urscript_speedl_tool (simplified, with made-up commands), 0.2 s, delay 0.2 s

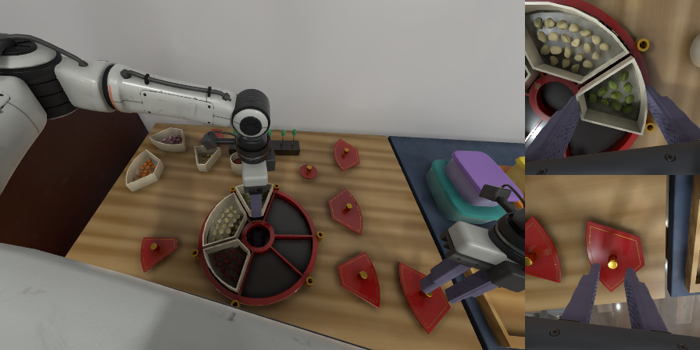R 353 453 68, -7 98 -18, 93 0 -38, 34. L -20 455 287, -1 100 0, -9 0 100, 88. Base. Head 14 52. Camera 1278, 0 78 62, 100 0 0

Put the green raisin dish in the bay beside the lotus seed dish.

right: speedl(in_tool([0.000, 0.000, 0.000, 0.00, 0.00, 0.00]), a=5)
right: rq_move(187)
left: speedl(in_tool([0.002, 0.001, 0.030, 0.00, -0.02, -0.01]), a=5)
left: rq_move(102)
set_base([0.000, 0.000, 0.00])
set_head([0.00, 0.00])
